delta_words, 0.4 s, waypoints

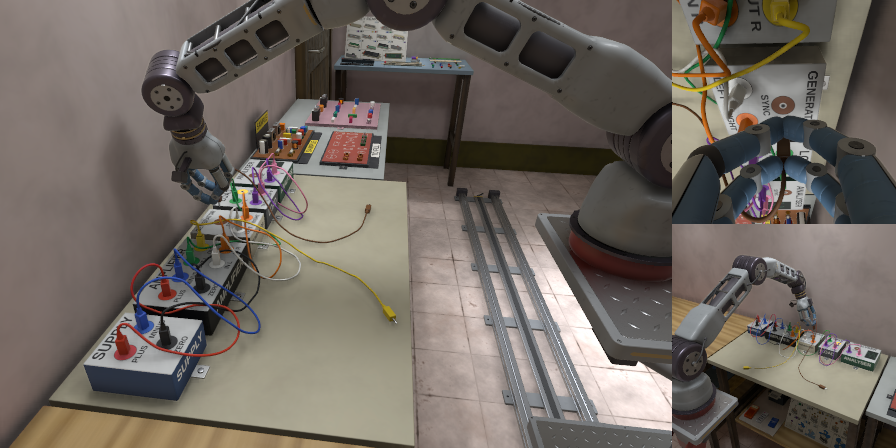R -241 383 798, 5 92 38, -99 0 12, 0, tips 18 -5 145, 18 4 146, -18 7 147, -18 -9 146. Base. Camera 514, 1 49 87, 100 -2 0

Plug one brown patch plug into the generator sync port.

R left 1 down 24 near 6 tipaway 0t500532477i500456462m500454461r500547462 B500499500
